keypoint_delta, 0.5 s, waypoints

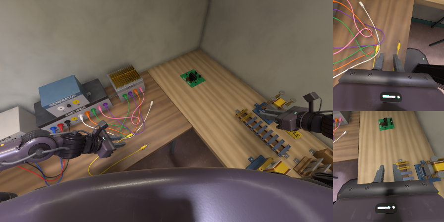R 435 489 290, -34 70 63, 88 0 48, 24. L -210 576 194, 43 84 34, 63 -1 -77, 27. Base. Camera 1476, 0 85 53, 100 0 0

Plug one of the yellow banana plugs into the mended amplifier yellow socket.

R501500500 L556521504498505484505505489 B500500500
